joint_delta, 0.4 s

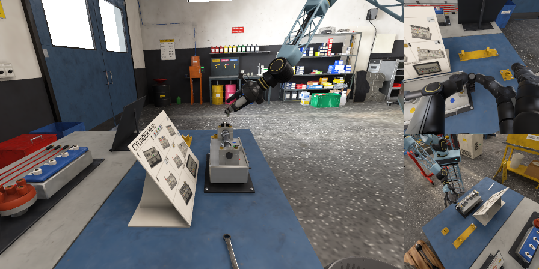R joints 33 49 43 126 10 -34 44, 770 101 246, 74 25 -63, 35 -94 4, 11, tips 0 -18 175, 30 95 176, 0 16 177, -30 95 176. Torso joints 709. Base. Camera 256 944 465, 60 -73 -33, -78 -62 -3

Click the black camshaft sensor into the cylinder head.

R418533498584543349511489t500521490i500500500m500467483r500500500
